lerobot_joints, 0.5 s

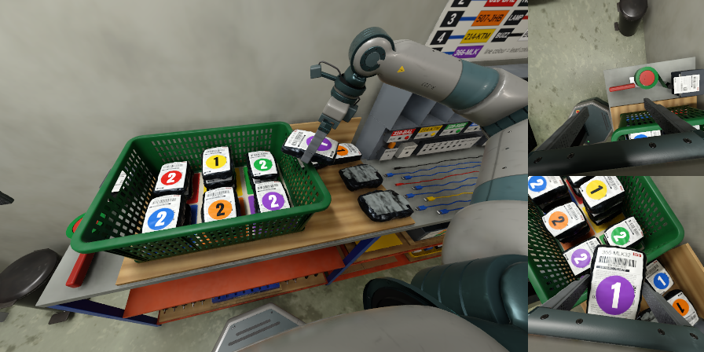R joints 100 66 -79 124 -79 90 15, 509 -310 263, 18 17 -97, 70 -71 1, 118. L joints 126 75 -103 119 -71 104 -51, 443 436 295, 0 0 -100, 99 -12 0, 128. Torso joints 627. Base. Head -18 46. Camera 131 -25 594, 66 -22 -72, -31 -95 0
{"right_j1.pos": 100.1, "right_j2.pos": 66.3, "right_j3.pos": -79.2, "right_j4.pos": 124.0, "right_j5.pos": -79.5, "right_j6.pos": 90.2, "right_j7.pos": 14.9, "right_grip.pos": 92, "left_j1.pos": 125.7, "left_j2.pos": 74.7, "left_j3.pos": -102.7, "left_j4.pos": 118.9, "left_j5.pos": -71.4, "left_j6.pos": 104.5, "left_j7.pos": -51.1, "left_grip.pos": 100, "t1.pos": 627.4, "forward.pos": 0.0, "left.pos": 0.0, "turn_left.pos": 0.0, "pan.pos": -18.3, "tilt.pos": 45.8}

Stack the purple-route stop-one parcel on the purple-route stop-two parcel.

{"right_j1.pos": 102.6, "right_j2.pos": 56.8, "right_j3.pos": -80.3, "right_j4.pos": 131.9, "right_j5.pos": -83.4, "right_j6.pos": 91.8, "right_j7.pos": 56.0, "right_grip.pos": 84, "left_j1.pos": 125.7, "left_j2.pos": 74.7, "left_j3.pos": -102.7, "left_j4.pos": 118.9, "left_j5.pos": -71.4, "left_j6.pos": 104.4, "left_j7.pos": -51.1, "left_grip.pos": 100, "t1.pos": 627.5, "forward.pos": 0.0, "left.pos": -0.1, "turn_left.pos": 0.0, "pan.pos": -18.1, "tilt.pos": 45.8}
